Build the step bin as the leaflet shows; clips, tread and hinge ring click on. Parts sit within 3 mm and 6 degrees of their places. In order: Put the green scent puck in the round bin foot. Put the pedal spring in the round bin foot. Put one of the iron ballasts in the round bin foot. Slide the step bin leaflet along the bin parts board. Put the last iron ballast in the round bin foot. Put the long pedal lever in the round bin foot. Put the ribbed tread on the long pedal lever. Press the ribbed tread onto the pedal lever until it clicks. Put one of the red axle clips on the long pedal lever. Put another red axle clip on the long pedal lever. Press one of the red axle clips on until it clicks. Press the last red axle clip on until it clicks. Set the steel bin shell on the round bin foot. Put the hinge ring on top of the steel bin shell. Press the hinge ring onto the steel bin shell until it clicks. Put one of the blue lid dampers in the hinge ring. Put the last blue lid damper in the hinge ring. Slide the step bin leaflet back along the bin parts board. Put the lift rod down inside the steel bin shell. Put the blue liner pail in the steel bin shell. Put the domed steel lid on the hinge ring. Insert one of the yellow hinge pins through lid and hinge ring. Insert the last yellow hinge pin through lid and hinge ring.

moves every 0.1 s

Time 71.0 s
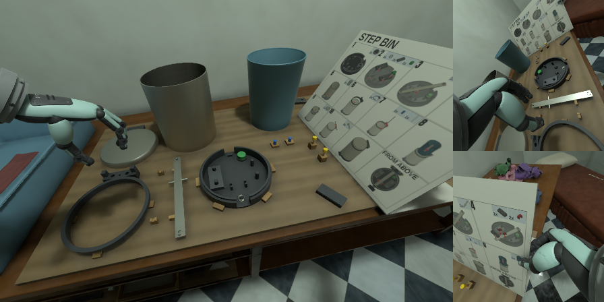C543 R599556297452566557586549515000t513532604i517544605m503544605e625522199 L442545303500600500429500429041t513488604i518433606m504434605e369526245

R503499479
R503498478
R503498478
R503498479
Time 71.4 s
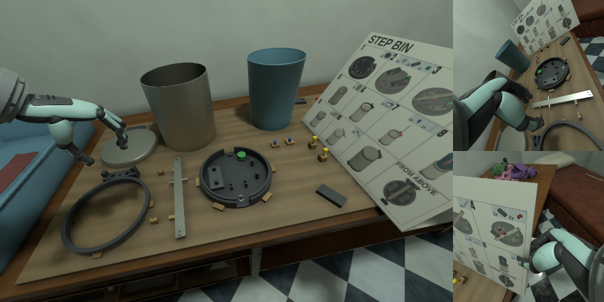C543 R600556288452567557586549515000t513532604i517544605m503544605e624523189 L442545303500600500429500429041t513488604i518433606m504434605e369526245

R503498480
R503498482
R502499489
R500499496
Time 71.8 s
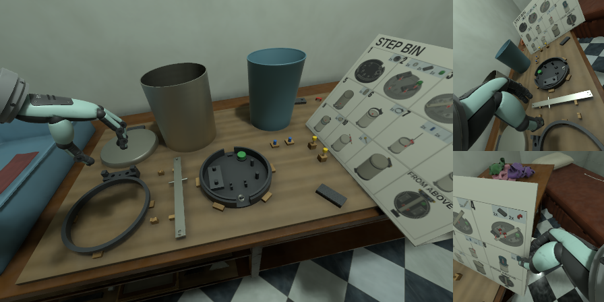C543 R602556282452566557586549515000t513532604i517543605m503544605e623524182 L442545303500600500429500429041t513488604i518433606m504434605e369526246

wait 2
Rt501507498i500495498m500498499
Rt500502499i500498499m500499499
Rt500499500i500501500m500501500
Rt500499500i500502500m500502500
Rt500498500i500502500m500502500
Rt500498500i500503500m500503500
Rt500494500i500507500m500507500
